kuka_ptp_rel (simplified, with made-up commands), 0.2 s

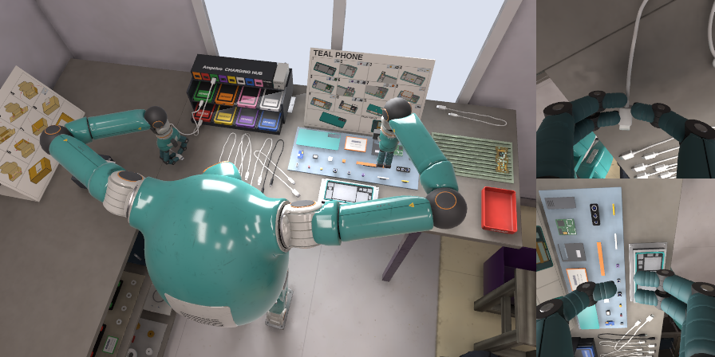R joints 48 100 -40 113 -79 85 29, 360 -428 194, -1 1 -100, -100 -1 1, 18, tips 0 -18 129, 12 17 130, -12 17 131. L joints 52 81 -60 126 -101 76 29, 329 296 53, -3 -3 -100, 88 -47 -1, 7, tips 0 14 129, 12 -7 130, -12 -13 130. Torso joints 485. Base. Camera -354 -322 1348, 44 18 -88, 21 -97 -9

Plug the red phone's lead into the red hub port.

R: GRIP(18.4)
L: PTP_REL {A1 0.26, A2 4.55, A3 2.50, A4 -5.84, A5 6.06, A6 -0.01, A7 -1.48}
L: GRIP(0.0)
